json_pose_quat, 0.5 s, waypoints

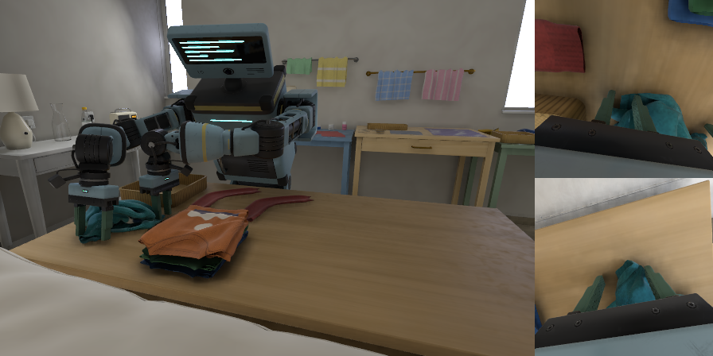R 722 -137 20, 21 0 -98, 0 -100 0, 70. L 548 -60 16, 1 -1 -100, 100 -8 1, 31. Base. Camera 1242 486 354, -92 -30 -27, -31 95 0
{"right": {"position": [0.722, -0.137, 0.020], "rotation": [0.001, -0.994, -0.001, -0.107], "gripper": 0.070}, "left": {"position": [0.548, -0.060, 0.016], "rotation": [0.006, 0.736, 0.677, 0.002], "gripper": 0.031}, "base": [0.000, 0.000, 0.000]}

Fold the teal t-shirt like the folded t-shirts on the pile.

{"right": {"position": [0.722, -0.137, 0.017], "rotation": [0.002, -0.994, -0.001, -0.110]}, "left": {"position": [0.548, -0.060, 0.013], "rotation": [0.008, 0.737, 0.675, 0.006]}}
